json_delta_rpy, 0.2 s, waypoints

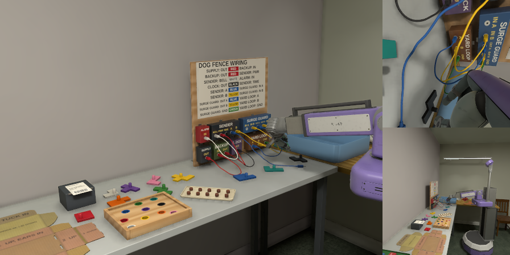R 586 -316 99, -43 -58 -69, 83 -56 -4, 7, tips 15 29 122, 15 66 123, 6 37 87, -9 31 78, -19 32 70. Base. Camera -140 1327 626, 62 -75 -22, -77 -63 -3

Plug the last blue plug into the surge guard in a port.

{"arm": {"position": {"x": -20.8, "y": -6.1, "z": -14.6}, "rotation": {"roll": -0.8, "pitch": -0.8, "yaw": -10.5}, "thumb": {"thumb_x": -0.2, "thumb_y": -0.2, "thumb_z": 0.2}, "index": {"index_x": -0.3, "index_y": 0.7, "index_z": 0.0}, "middle": {"middle_x": 0.0, "middle_y": 0.1, "middle_z": 0.2}, "ring": {"ring_x": 0.0, "ring_y": -0.1, "ring_z": -0.2}, "little": {"little_x": 0.3, "little_y": 0.2, "little_z": 0.4}}}
